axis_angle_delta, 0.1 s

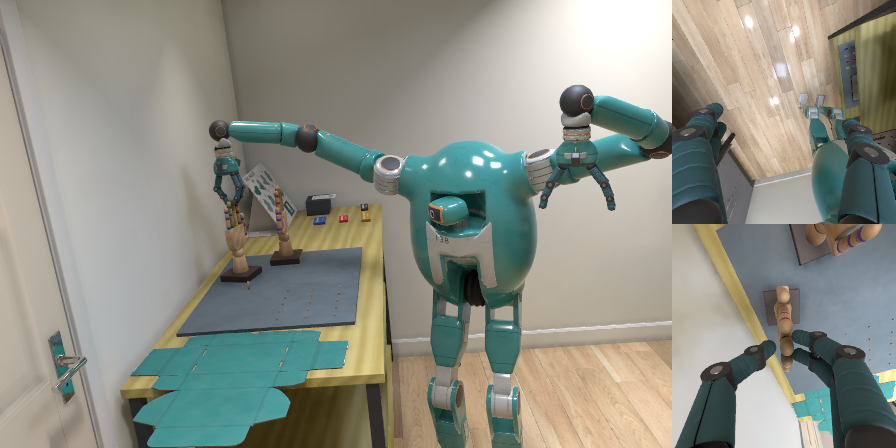R 179 -767 1138, 4 3 -100, -7 100 3, 17, tips 0 -17 145, 12 16 147, -12 16 146. L 368 348 1178, 0 0 -100, 0 -100 0, 126, tips 0 75 145, 12 -74 147, -12 -74 147. Base. Camera 1849 467 1560, -86 -44 -26, -42 90 -11

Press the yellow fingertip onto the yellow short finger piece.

right position: 0.2 0.4 1.4; gripper: 4.2; thumb: 0.0 -1.5 0.0; index: 0.0 1.5 0.0; middle: 0.0 1.5 0.0
left position: 0.0 0.0 0.0
